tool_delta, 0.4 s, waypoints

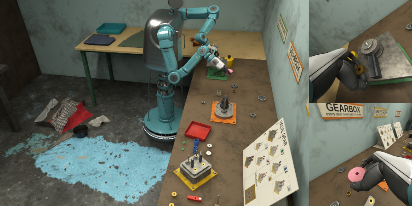R 464 891 1606, 69 71 14, 20 1 -98, 34, tips 16 13 124, 14 79 125, 6 45 62. L 426 975 1972, 0 100 0, -98 0 -18, 17, tips 18 -24 107, 17 -68 108, 6 -44 63. Base. Camera 1086, -3 58 82, 100 5 0

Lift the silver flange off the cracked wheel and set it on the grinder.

R500500500500500500485t501519497i502480496m500500500 L505497460501501510511t499507499i499491499m500501509
